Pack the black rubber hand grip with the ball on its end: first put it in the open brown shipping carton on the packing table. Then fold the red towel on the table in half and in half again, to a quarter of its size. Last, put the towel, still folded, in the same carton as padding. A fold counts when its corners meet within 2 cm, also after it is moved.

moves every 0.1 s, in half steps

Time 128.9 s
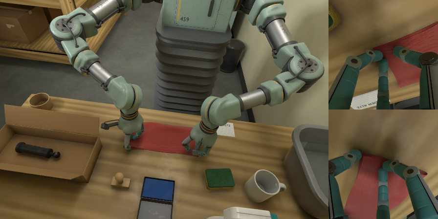C549 R477663354500600500516500599028t500450647i507504647m492504647e427578396 L541662343493600500400493497016t500529647i509495647m492495646e608583368

R502452502 L502450502
R502440502 L502442502
R501438504 L502444502
R501456504 L501460504
R502474502
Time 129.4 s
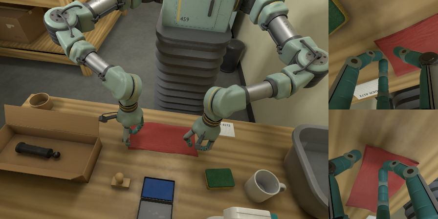C549 R477653354500600500516500599029t500450647i507504647m492504647e425572396 L541652343493600500400493497016t500529647i509495647m492495646e610576367

hold
hold
hold
hold
Rt500486501i502501500m499501500 L502496502
Rt500493502
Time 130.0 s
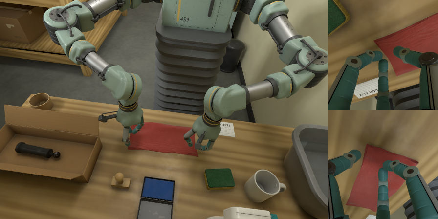C549 R477653353500600500516500599029t500449647i507504647m492504647e425572396 L541652343493600500400493497016t500529647i509495647m492495646e610576367

Rt500493502
Rt500494501
Rt500492501
Rt500492500
Rt500492500
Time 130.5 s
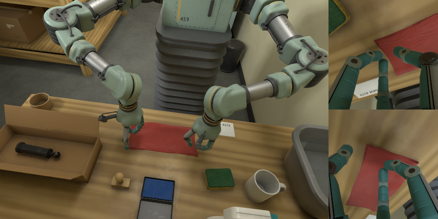C549 R477653353500600500516500599042t500433649i509505647m491505647e425572396 L541652343493600500400493497016t500529647i509495647m492495646e610576367

Rt500491499
Rt500491499
Rt500491498
Rt500491498
Rt500493498
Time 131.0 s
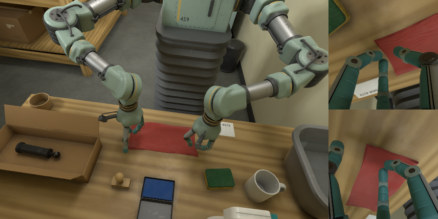C549 R477653354500600500516500599051t500419647i509505647m491505647e425572396 L541652343493600500400493497016t500529647i509495647m492495646e610576367

hold
hold
R509498504500510500500 L508490502500490500500
R520498504500520500500 L516482503500480500500
R531500507500532500500 L524472503500466498500
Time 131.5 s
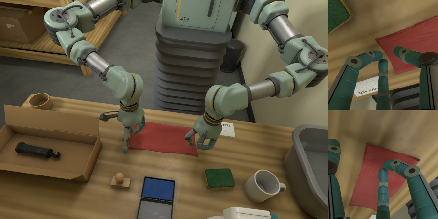C549 R479653354500600500522500598054t500415646i509505647m491505647e426572395 L543651343493600499401493490016t500529647i509495647m492495646e611575367

R539500507500538500500 L530468504500460498500
R543500507500544500500 L534464505500454498500
R544500506498546500500 L534462505500452498500
R543500507500546500500 L534462505500452498500e525492506
R543500507500546500500 L534462503500452498500e527496508
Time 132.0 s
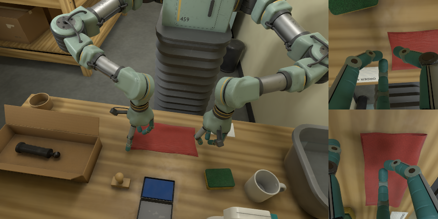C549 R486653354500600500548500588054t500415646i509505647m491505647e430576393 L549644343495600498408494462016t500529647i509495647m492495646e617572368

R543502507500546500500 L534462505502454498500e527494508
R543502507500546500500 L534462505502452498500
R544502506498546500500 L536466506502454498500
R543502507500546500500 L538468506500452498500
R541500507500546500500 L541470507500452498500
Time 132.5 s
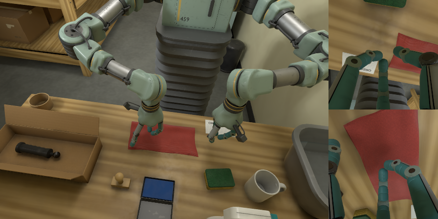C549 R496654356500600500576500565054t500415646i509505647m491505647e436580390 L556637344497600497428496431016t500529647i509495647m492495646e623571370

R543500507500546500500 L543472509502452498500
R541500507500546500500 L545474510502454498500
R543502507500544500500 L547476510502454498500
R543500507500544500500 L547476510502454498500
R545502508500546500500 L549478511502452498500
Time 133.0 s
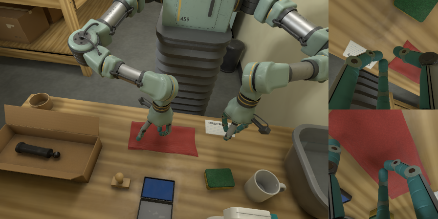C549 R505655357500600500593500537054t500415646i509505647m491505647e442584388 L566632346498600498455498411016t500529647i509495647m492495646e631569373

R547500508498546500500 L549478511502452498500
R548500506498546500500 L547478510502452498500
R547502508500544500500 L547476510502454498500
R547502508500544500500 L545478510502454498500
R541502507500538500500 L539480509502460498500
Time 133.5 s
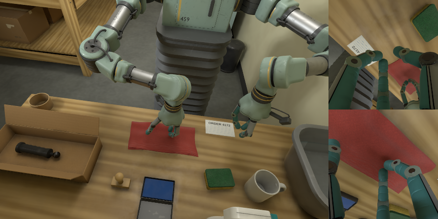C549 R515656358500600500600500506054t500415646i509505647m491505647e450589386 L576628347500600500487499401016t500529647i509495647m492495646e639568378

R532500505500530500500 L531484507502468498500
R520500504500518500500 L518488504
L507492504500490500500
hold
hold
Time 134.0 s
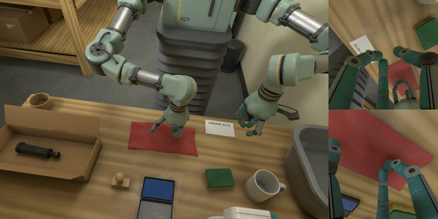C549 R518656358500600500600500495054t500415646i509505647m491505647e454591385 L579626348500600500499500400016t500529647i509495647m492495646e642567380

hold
hold
hold
hold
R496496501 L495498503
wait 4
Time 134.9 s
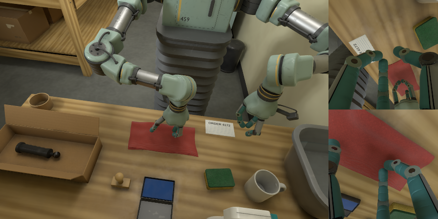C549 R518656358500600500600500495054t500415646i509505647m491505647e453591385 L579627348500600500499500400016t500529647i509495647m492495646e642567380

R499516504
R499532504
R499544504
R499542504498502498500
R500528502
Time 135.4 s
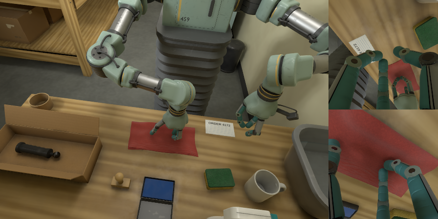C549 R518662358500600500600500495054t500415646i509505647m491505647e454594386 L579627348500600500499500400016t500529647i509495647m492495646e642567380

hold
hold
hold
Rt500506500
Rt500513503
Rt500535508
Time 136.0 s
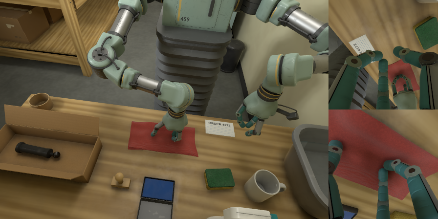C549 R518664358501600500600499494049t500421647i509504647m492505647e454596387 L579627348500600500499500400016t500529647i509495647m492495646e642567380

Rt500535505
R499500504t500536502
Rt500536498
Rt500530497
Rt500526496
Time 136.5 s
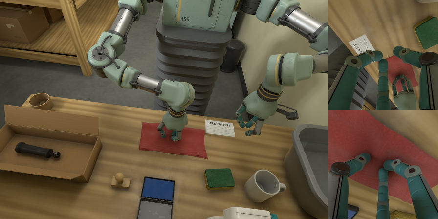C549 R518663358499600500600501494017t500470651i509505647m492505647e454595386 L579627348500600500498500400016t500529647i509495647m492495646e642567379

Rt500524494
Rt500519495
Rt500513496
hold
hold
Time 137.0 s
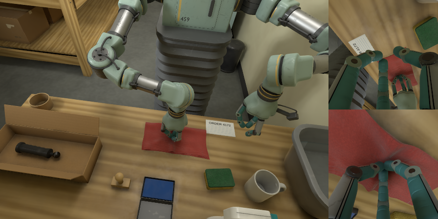C549 R518664358501600500600499494001t500494646i508505647m491505647e454596387 L579627348500600500499500400016t500529647i509495647m492495646e642567380

hold
Rt500489501
Rt500488499
Rt500481503
Rt500471506
Rt500471504
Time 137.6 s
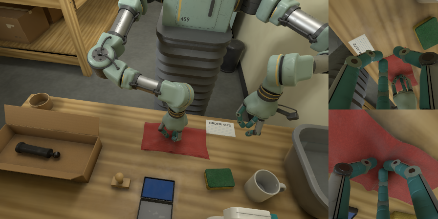C549 R518664358501600500600499495013t500476648i508505647m491505647e454596387 L579627348500600500499500400016t500529647i509495647m492495646e642567380

Rt500471503
Rt500470499
R496504501t500475498
Rt500480498
Rt500487499
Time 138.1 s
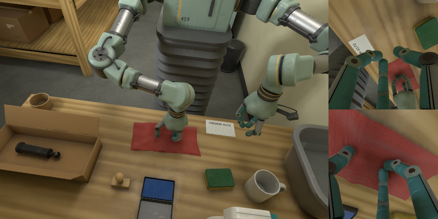C549 R518664358500600500600500495040t500435649i509505647m491505647e454596387 L579627348500600500498500400016t500529647i509495647m492495646e642567379

Rt500491499
Rt500491499
Rt500491499
Rt500491498
Rt500492498
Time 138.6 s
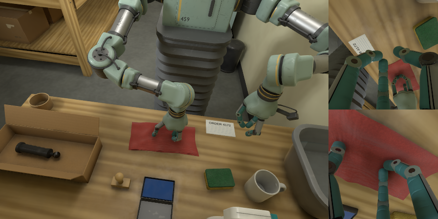C549 R518664358500600500600500494048t500423648i509504647m491505647e454596387 L579627348500600500498500400016t500529647i509495647m492495646e642567379

hold
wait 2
R498502502
R498504502
R498504502500500502500
hold
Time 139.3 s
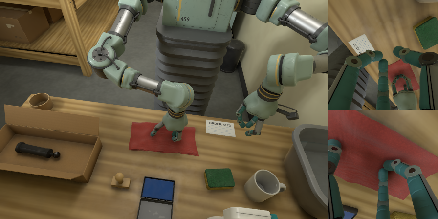C549 R518664358500600500600500495052t500416646i509504646m492505647e454596387 L579627348500600500499500400016t500529647i509495647m492495646e642567379

hold
hold
Rt500509501
Ri500501500
Rt500510500
Rt500512500
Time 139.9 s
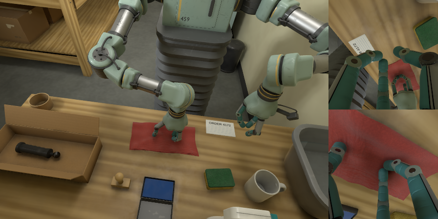C549 R518664358500600500600500495047t500425647i509504646m492505646e454596387 L579627348500600500499500400016t500529647i509495647m492495646e642567379

Rt500514499
Rt500511499
hold
Rt500502500
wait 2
Rt500497502
Rt500499502
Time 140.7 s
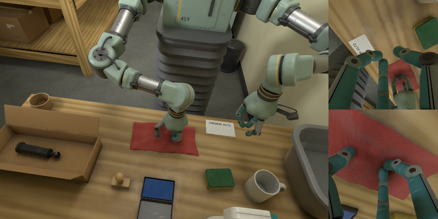C549 R518664358500600500600500495038t500438647i509504646m492505646e454596387 L579627348500600500499500400016t500529647i509495647m492495646e642567379

Rt500498502
Rt500495501
Rt500494501
Rt500493500
Rt500493500
R497504503500500498500t500492499
